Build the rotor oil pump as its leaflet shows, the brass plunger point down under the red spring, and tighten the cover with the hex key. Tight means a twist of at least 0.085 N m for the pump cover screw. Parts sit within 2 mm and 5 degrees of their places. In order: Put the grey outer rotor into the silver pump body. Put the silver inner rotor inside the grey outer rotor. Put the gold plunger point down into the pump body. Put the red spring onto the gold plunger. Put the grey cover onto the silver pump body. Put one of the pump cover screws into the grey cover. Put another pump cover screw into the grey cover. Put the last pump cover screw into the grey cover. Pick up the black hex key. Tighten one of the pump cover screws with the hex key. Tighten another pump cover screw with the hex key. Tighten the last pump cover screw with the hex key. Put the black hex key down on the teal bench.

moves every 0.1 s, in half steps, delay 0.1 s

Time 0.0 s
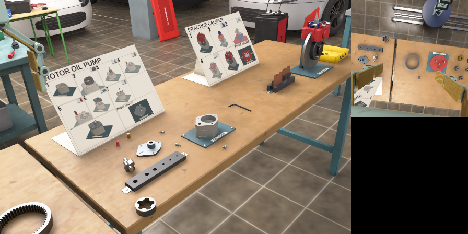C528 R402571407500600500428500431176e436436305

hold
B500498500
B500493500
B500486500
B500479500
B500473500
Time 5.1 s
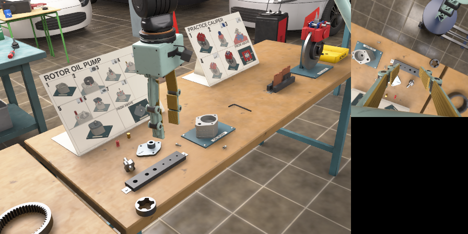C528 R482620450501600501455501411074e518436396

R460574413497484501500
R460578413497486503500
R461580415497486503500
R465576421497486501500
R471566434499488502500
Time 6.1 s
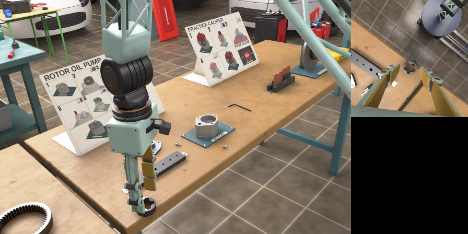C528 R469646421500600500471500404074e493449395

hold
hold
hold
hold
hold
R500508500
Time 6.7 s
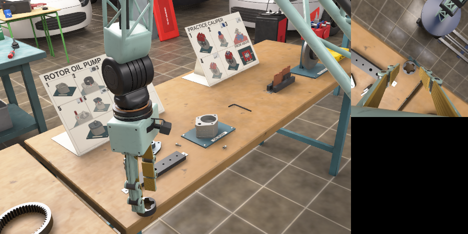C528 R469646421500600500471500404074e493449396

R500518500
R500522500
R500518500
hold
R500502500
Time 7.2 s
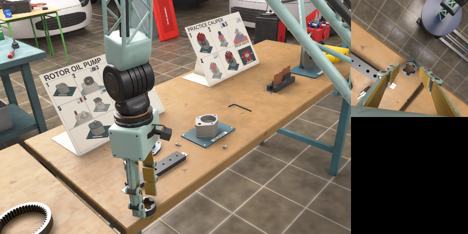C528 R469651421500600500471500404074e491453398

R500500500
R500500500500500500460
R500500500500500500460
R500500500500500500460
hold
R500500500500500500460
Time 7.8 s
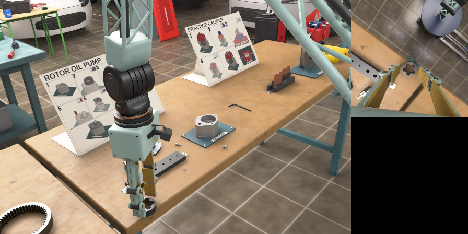C528 R469651421500600500471500404056e491453398

R500500500500500500490
R500500500500500500490
R500500500500500500490
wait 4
R507486511500502500500
R513474524500504500500
R526472546500510500500
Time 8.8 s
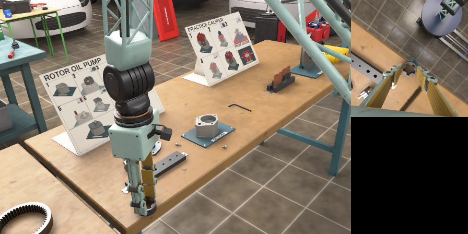C528 R470649423500600500470500405055e494451398

R535476568500516500500
R547478587500518500500
R553476598500520500500
R556476604503522499500
R555474605503522497500
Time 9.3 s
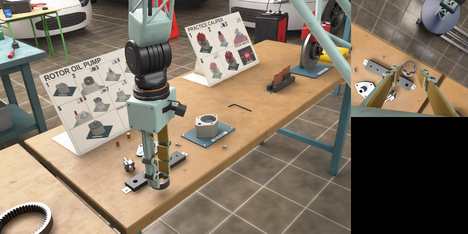C528 R481642445499600498455498411055e510449409

R556474604505522498500
R558476604505522498500
R558476604505522498500
R555476605503522497500
R555476605503524497500
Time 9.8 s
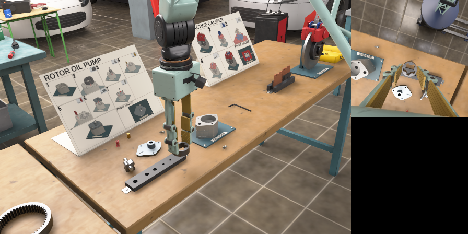C528 R497635473499600498437498422055e525451419

R555476605504524500500
R556476604504522500500
R554478603505522498500
R551484598505520498500
R548490590505518498500
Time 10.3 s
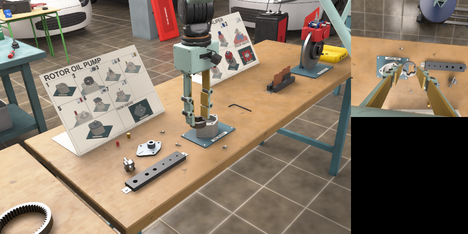C528 R512629502499600498422498438055e537457429

R538510571505516498500
R524530549503512499500
R513534528
R505524510
R498512499
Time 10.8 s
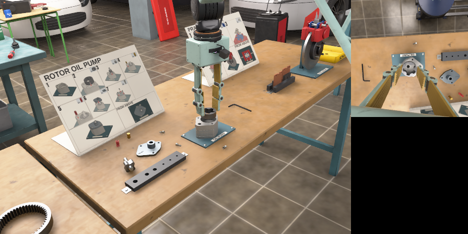C528 R520634516499600498416499446055e541466437

R498504499
hold
hold
hold
hold
R498500499
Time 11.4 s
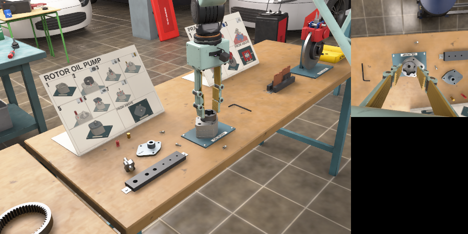C528 R520635516500600499416499446055e540466437

hold
R499500497
hold
R500498500
hold
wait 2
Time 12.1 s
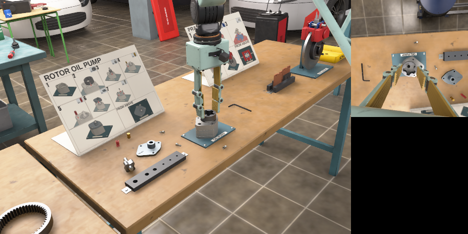C528 R520635516500600499416499446055e540466437

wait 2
R500504500
R499508502501500498500
R499514502
R498516499
R500516500
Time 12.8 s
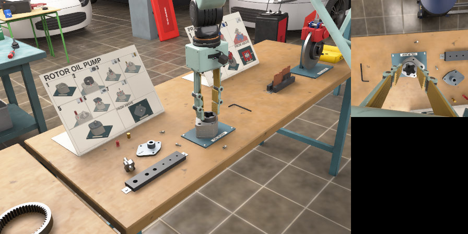C528 R519638516501600500416500446055e539467438

R500512500
R500506500
hold
hold
R500500500500500500510
hold
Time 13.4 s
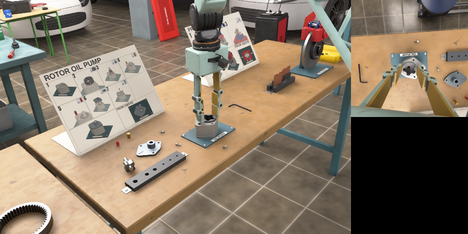C528 R519639516501600500416500446055e539469439

hold
hold
hold
hold
R497484497500494500500
R490470492497486501465
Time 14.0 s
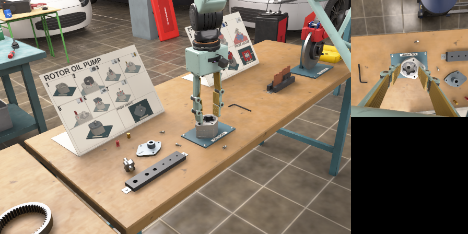C528 R519638516501600500417500445065e539468438

R476462485496472500500
R461470479494456500500
R447486470489440500500
R438500465487430501500
R434510465486426503500
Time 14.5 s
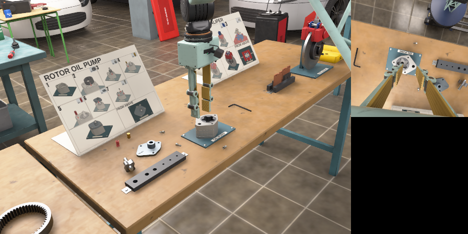C528 R508632509502600493451495413030e532466434

R433510462485424505500
R435510463486422508500
R434508461486424510500
R434508461485424512500
R433510462483424511500
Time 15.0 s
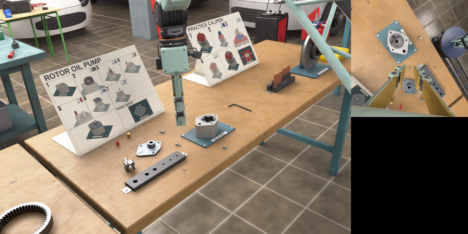C528 R491634500504599484516483403030e520471434

R435510463483424513500
R435508463484426515500
R435508461483426517500
R434508461483426517500
R433508462480426518500
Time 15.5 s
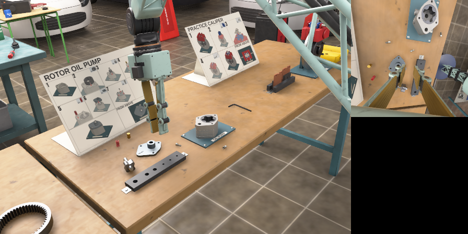C528 R471637488509596473583478448030e506479433

R433510462480426520500
R435512463480428520500
R435510461481430523500
R442514468482436521500
R451516471483446517500
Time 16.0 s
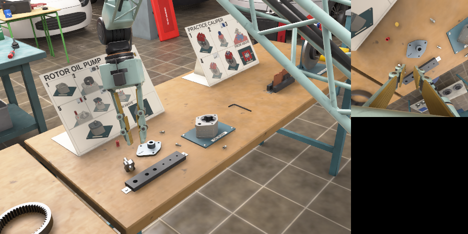C528 R455639479513592464599490511030e493489431

R465520481489464513500
R481516489492480510500
R493510495496492505500
hold
hold
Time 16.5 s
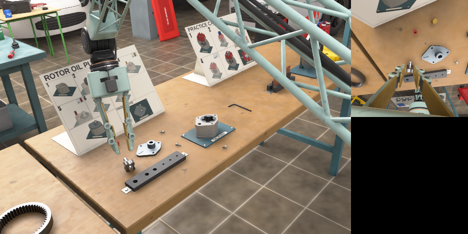C528 R448643475516591461593499537030e488495431

hold
hold
hold
hold
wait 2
R503504499
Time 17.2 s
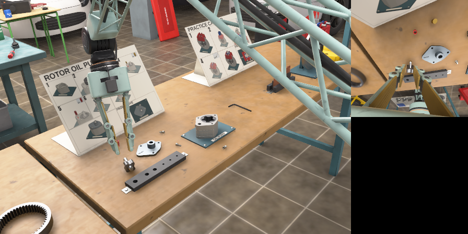C528 R448643475515591461593500536030e488494431

R503508499
R503520499
R500530500
R500538500
R500538500
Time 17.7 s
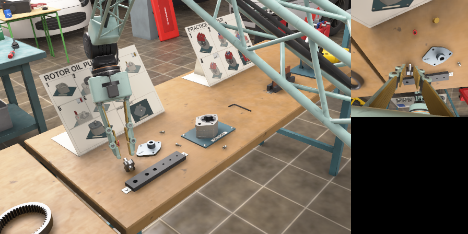C528 R448649475516591460593500536030e487498433

R500528500
R500516500
R500508500
hold
hold
